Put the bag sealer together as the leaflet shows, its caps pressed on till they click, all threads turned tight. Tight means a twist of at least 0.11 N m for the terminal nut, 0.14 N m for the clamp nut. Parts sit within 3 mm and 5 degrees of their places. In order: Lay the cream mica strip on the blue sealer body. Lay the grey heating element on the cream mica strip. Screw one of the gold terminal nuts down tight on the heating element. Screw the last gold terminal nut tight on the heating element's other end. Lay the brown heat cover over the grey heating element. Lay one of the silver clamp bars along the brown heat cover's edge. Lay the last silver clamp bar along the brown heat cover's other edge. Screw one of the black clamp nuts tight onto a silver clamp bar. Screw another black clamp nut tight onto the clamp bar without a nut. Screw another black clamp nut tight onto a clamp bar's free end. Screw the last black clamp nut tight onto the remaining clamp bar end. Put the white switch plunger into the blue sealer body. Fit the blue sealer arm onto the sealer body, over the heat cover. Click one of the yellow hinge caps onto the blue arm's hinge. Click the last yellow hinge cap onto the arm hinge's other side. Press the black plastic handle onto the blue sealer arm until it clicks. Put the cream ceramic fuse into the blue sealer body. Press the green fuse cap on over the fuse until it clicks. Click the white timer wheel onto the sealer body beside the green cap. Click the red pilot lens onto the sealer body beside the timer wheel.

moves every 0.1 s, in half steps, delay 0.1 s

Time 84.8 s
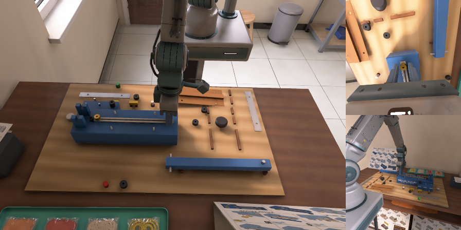C551 R499639357500600499512499401026e505519420

R500500500500486500500
R500500500500538500500
R500500500500580500500
R500500500500604500500
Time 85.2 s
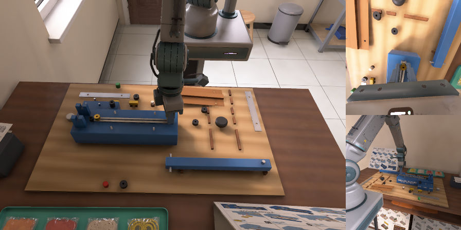C551 R500639357500600500510500401017e507519420

R500500500500612500500
R500500500500614500500
R500500500500614500500
R500500500500614500500
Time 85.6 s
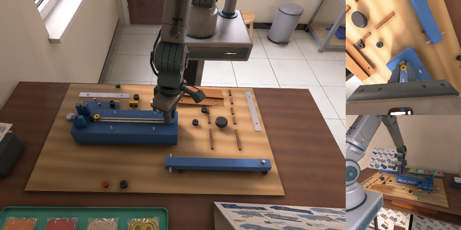C551 R500639357500600499435500424017e514518418

R500500500500614500500
R500500500500614500500
R500500500500614500500
R500500500500612500500
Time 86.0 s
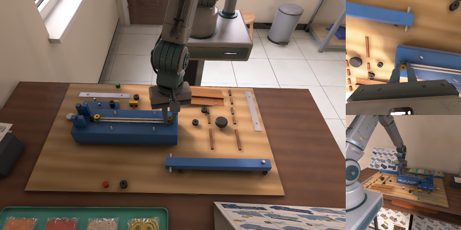C551 R499639357500600499400500497017e522519416

R500500500500612500500e545508488
R500500500500614500500
R500500500500614500500
R500500500500614500500
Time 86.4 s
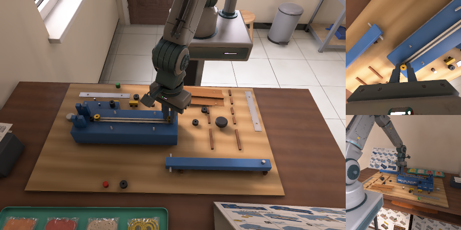C551 R499639357500600499430501572016e530521414

R500500500500614500500
R502500500500614500500
R502500500500614500500
R502500500500614500500
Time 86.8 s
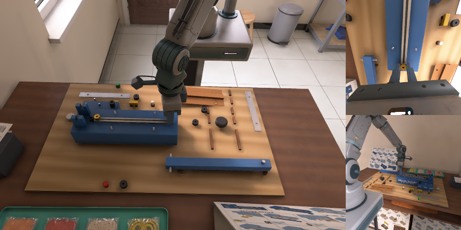C551 R500639357500600499506501600016e539523412

R500500500500612500500
R500500500500612500500
R500500500500614500500
R500500500500614500500e545528486
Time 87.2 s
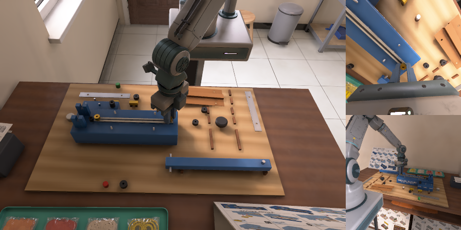C551 R500640357500600499577501564016e547528409

R500500500500614500500
R500500500500612500500
R500500500500600500500
R500500500500582500500
